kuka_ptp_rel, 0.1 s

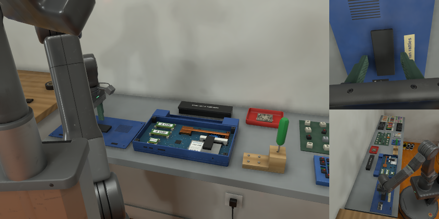R joints -20 31 88 0 61 130, 525 100 857, 0 0 -100, -94 33 0, 60. Torso joints 326. Base. Camera -486 -192 1438, 88 3 -47, 0 -100 -5

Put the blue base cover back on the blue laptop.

PTP_REL {A1 -0.02, A2 0.37, A3 0.25, A4 0.00, A5 -0.62, A6 0.02}
